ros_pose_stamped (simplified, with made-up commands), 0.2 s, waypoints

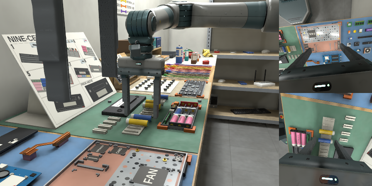R 565 118 31, 1 -1 -100, 100 -4 1, 80. L 530 496 214, 0 0 -100, 0 100 0, 128. Base. Camera 376 781 277, 27 -93 -26, -96 -28 -1
right_pose: {position: {x: 0.5653, y: 0.1184, z: 0.0313}, orientation: {x: 0.720, y: 0.694, z: 0.001, w: 0.005}}
right_gripper: {position: 0.0798}
left_pose: {position: {x: 0.5296, y: 0.4961, z: 0.2144}, orientation: {x: 0.000, y: -1.000, z: 0.001, w: 0.001}}
left_gripper: {position: 0.1280}
base: {forward: 0.0000, left: 0.0000, turn_left: 0.000}

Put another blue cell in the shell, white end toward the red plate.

right_pose: {position: {x: 0.5653, y: 0.1185, z: 0.0318}, orientation: {x: 0.720, y: 0.694, z: 0.001, w: 0.004}}
right_gripper: {position: 0.0568}
left_pose: {position: {x: 0.5298, y: 0.4966, z: 0.2146}, orientation: {x: 0.000, y: -1.000, z: 0.000, w: 0.000}}
base: {forward: 0.0004, left: 0.0007, turn_left: 0.000}
